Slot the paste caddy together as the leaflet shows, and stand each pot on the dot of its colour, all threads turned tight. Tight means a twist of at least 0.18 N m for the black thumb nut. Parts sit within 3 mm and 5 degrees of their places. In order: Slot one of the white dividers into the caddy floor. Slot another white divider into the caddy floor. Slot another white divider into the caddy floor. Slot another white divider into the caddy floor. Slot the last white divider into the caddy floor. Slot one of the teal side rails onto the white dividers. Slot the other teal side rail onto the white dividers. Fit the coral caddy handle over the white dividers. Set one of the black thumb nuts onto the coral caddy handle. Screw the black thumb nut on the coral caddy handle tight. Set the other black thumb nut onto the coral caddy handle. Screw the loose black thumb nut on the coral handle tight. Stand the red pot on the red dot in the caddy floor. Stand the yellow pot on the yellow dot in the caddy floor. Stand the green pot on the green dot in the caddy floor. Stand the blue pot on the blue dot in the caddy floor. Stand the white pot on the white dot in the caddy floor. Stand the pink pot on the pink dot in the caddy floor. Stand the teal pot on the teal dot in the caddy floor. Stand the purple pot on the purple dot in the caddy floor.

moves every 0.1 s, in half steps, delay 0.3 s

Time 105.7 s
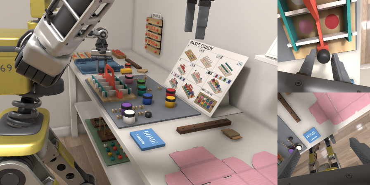C522 R538525413500600500503500400110e493488359 L455611594500600500401500489034e392548562

L500500500500392500500e500502500
L500500500502392501500
L500500500502392501500e500504500
L500500500500392500500
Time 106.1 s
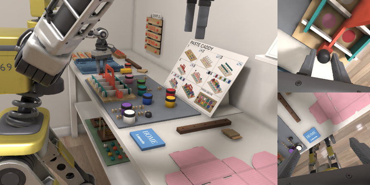C522 R538525413500600500503500400110e493488359 L455611595500600500439500421034e392548562

L500500500500392500500e497508497
L500500500500392500500
L500500500500392500500
L500500500500392500500e500502500
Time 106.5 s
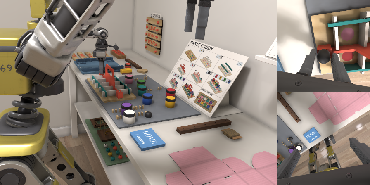C522 R538525413500600500503500400110e493488359 L455611594500600500505500400034e392548562

L500500500500392500500
L500500500500392500500e497508497
L500500500502392501500
L500500500502392501500
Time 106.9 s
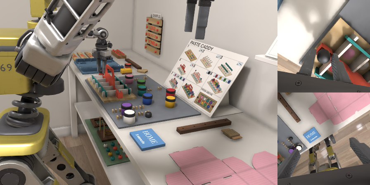C522 R538525413500600500503500400110e493488359 L455611595500600500576500435034e392549562

L500500500500392500500e502504501
L502498501500392500500
L500500500500392500500
L500500500500392500500e500502500
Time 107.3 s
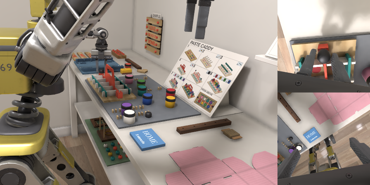C522 R538525413500600500503500400110e493488359 L455611594500600500598500519034e391550562

L500500500500390500500
L500500500500390500500e499510498
L500500500500392500500
L500500500500418500500
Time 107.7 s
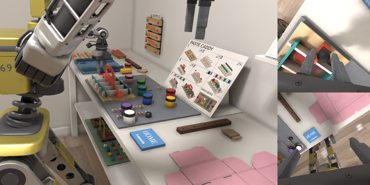C522 R538525413500600500503500400110e493488359 L455611595500600500554500584034e391550562

L500500500500460500500
hold
hold
L500500500500500500466
